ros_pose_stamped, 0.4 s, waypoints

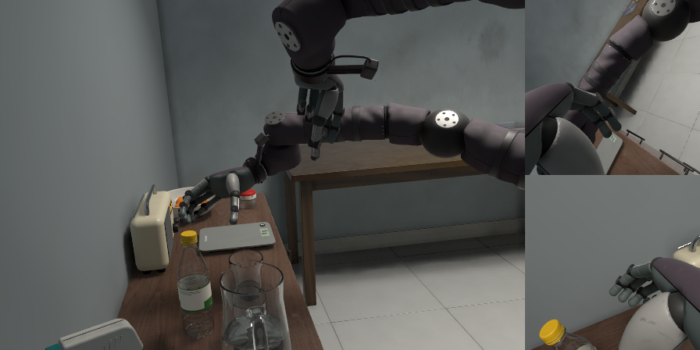R 793 91 1014, -25 82 -52, 95 31 3, 103, tips 15 -17 140, 21 101 141, 4 101 140, -12 101 136, -28 104 121. L 530 51 1187, 23 -11 -97, -26 95 -17, 61, tips 15 -4 140, 24 -80 141, 6 -80 140, -9 -32 70, -23 -31 63. Camera 115 723 1358, 61 -74 -27, -78 -62 -6
right_pose: {position: {x: 0.7928, y: 0.0905, z: 1.0142}, orientation: {x: -0.508, y: -0.708, z: -0.299, w: 0.389}}
right_gripper: {position: 0.1028}
right_thumb: {thumb_x: 0.0148, thumb_y: -0.0170, thumb_z: 0.1395}
right_index: {index_x: 0.0214, index_y: 0.1006, index_z: 0.1408}
right_middle: {middle_x: 0.0041, middle_y: 0.1008, middle_z: 0.1403}
right_ring: {ring_x: -0.0125, ring_y: 0.1010, ring_z: 0.1358}
right_little: {little_x: -0.0278, little_y: 0.1037, little_z: 0.1208}
left_pose: {position: {x: 0.5303, y: 0.0507, z: 1.1867}, orientation: {x: -0.139, y: 0.982, z: -0.070, w: 0.105}}
left_gripper: {position: 0.0606}
left_thumb: {thumb_x: 0.0153, thumb_y: -0.0042, thumb_z: 0.1397}
left_index: {index_x: 0.0239, index_y: -0.0798, index_z: 0.1405}
left_middle: {middle_x: 0.0065, middle_y: -0.0797, middle_z: 0.1402}
left_ring: {ring_x: -0.0089, ring_y: -0.0320, ring_z: 0.0697}
left_little: {little_x: -0.0225, little_y: -0.0314, little_z: 0.0629}

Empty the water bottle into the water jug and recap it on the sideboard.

finished: true
